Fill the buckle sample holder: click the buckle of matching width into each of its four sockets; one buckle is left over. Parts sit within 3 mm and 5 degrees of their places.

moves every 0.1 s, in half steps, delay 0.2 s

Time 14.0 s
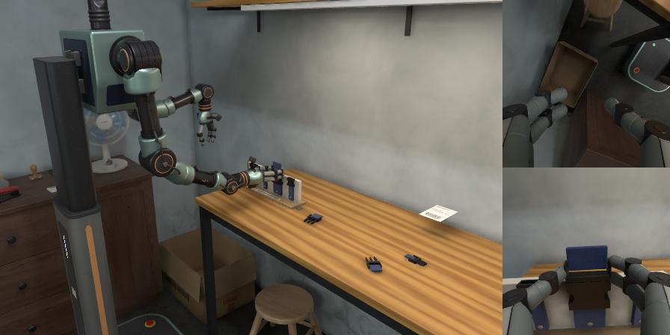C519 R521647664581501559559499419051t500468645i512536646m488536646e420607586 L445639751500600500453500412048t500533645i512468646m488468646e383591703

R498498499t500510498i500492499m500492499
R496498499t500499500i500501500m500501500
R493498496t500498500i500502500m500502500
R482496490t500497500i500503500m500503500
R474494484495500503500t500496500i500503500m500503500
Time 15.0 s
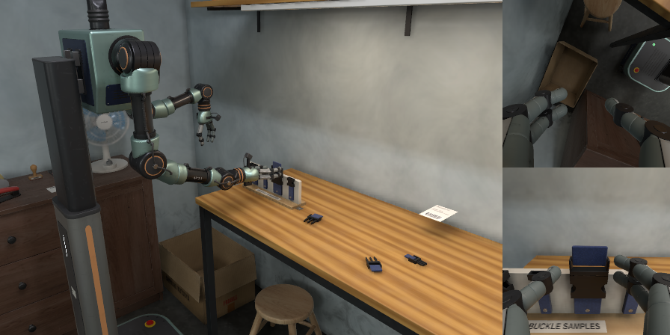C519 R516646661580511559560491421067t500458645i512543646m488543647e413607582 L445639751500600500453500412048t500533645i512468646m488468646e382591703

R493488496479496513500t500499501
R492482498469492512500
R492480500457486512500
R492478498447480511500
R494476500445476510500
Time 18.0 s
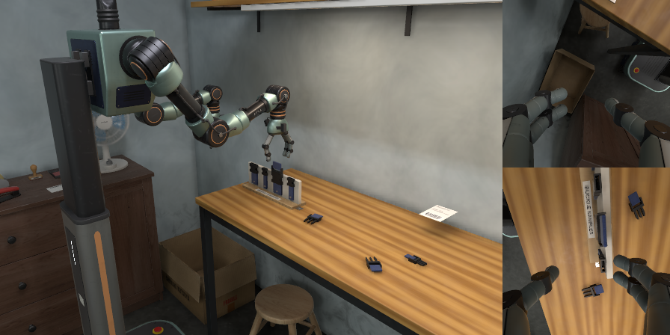C519 R527628647500600500583501555069t500457646i512542646m488543647e467589598 L461639734500600500452500412048t500533645i512468646m488468646e398591686

B507434499
B507434499
B507440499
B506446499
B504455500
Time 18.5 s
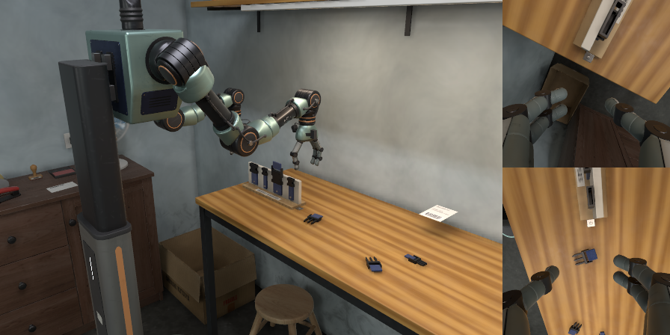C519 R549628623499600500583501555069t500457646i512542646m488543647e486589577 L483639711500600500452500412048t500533645i512468646m488468646e417591666

B503465500
B502478500
B502489500
B505493500
B514487500
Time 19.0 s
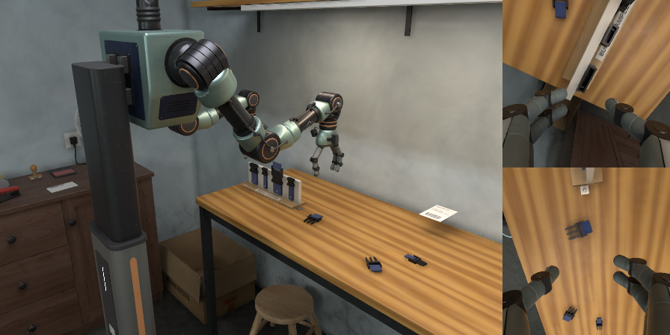C519 R562628609499600500584501555069t500457646i512542646m488543647e501589561 L496639697500600500452500412048t500533645i512468646m488468646e432591650

B525476500
B535466500
B542459499
B543457499
B543457500
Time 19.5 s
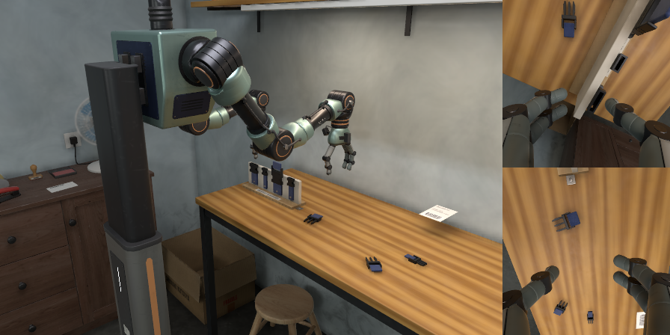C519 R576627608500600500584500555069t500457646i512542646m488543647e515589559 L510639696500600500452500412048t500533645i512468646m488468646e446591648

B538462501
B530471500
B520480500
B509491500
hold
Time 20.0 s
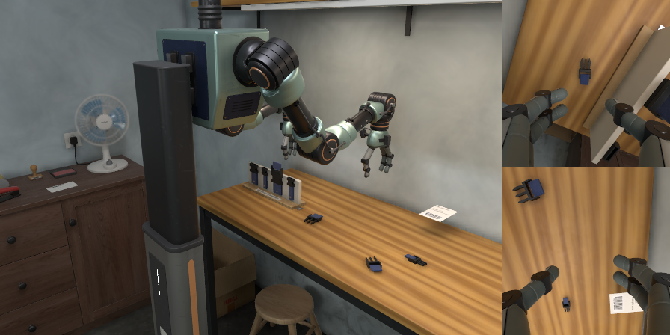C519 R606628603499600500584501555069t500457646i512542646m488543647e545589555 L540639691499600500452500412048t500533645i512468646m488468646e476591643

hold
hold
hold
hold
hold
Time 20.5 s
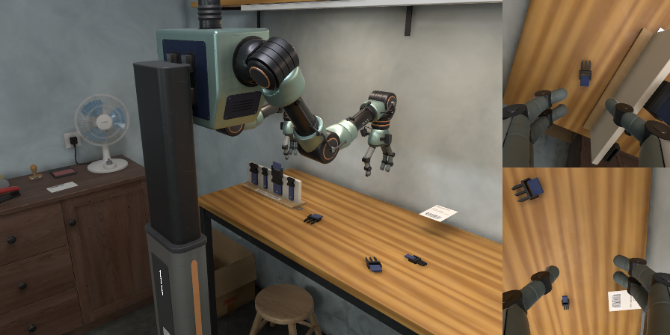C519 R605627603500600500584500555069t500457646i512542646m488543647e545589555 L539639692500600500452500412048t500533645i512468646m488468646e476591643

hold
hold
hold
hold
R499502498 L499502498
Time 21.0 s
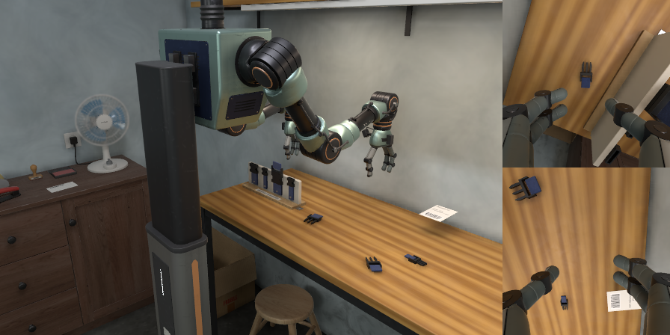C519 R606628603499600500584501555069t500457646i512542646m488543647e546589555 L540639692500600500452500412048t500533645i512468646m488468646e477591643

R501514498e504512501 L501514498e503512503
R501528498e504526501 L501526498e503526503
R499532498e503534503 L498530499e503534503
R498520499e503522503 L498520499e503522503
hold
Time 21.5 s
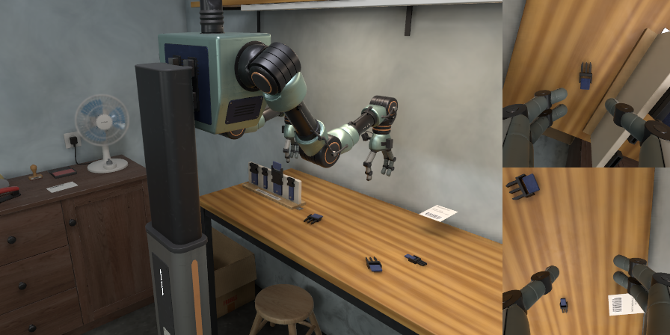C519 R606632603499600500584501555069t500457646i512542646m488543647e546592555 L540643691500600500452500412048t500533645i512468646m488468646e477594643

hold
hold
hold
hold
L498532499
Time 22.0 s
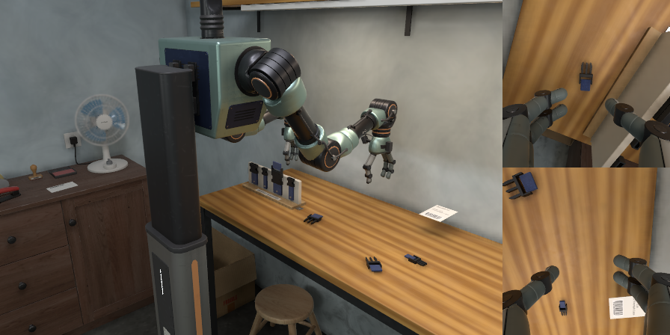C519 R606634603500600500584501555069t500457646i512542646m488543647e546595555 L540645691500600500452500412048t500533645i512468646m488468646e477597643

L498564499500502500500
L496580499
L496574499501502498500
L496546499501502498500
hold
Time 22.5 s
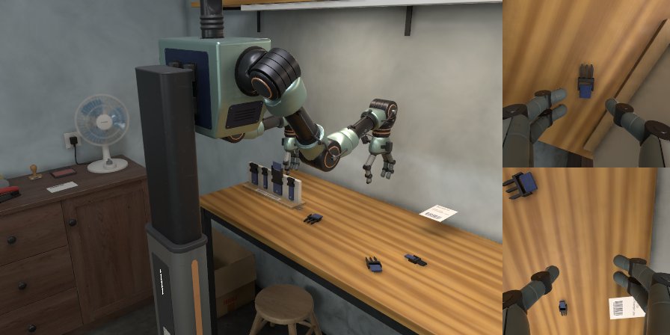C519 R606634603500600500584501555069t500457646i512542646m488543647e546595555 L540660692500600499451499413048t500533645i512468646m488468646e476597643

L498498499
hold
L499502498
L499520498
L499540498
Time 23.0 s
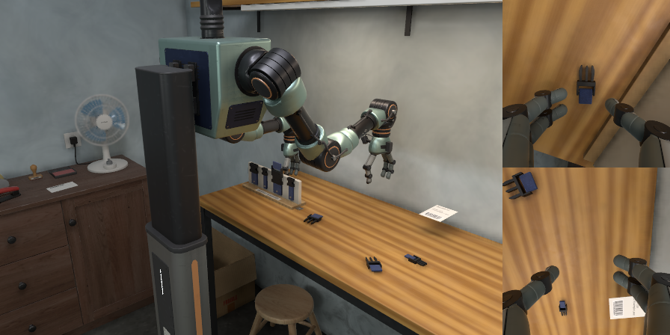C519 R606634603500600500584501555069t500457646i512542646m488543647e546595555 L539663692500600500451500413048t500533645i512468646m488468646e476598643

L498550499
L498546499
L499536498
L499522498
hold
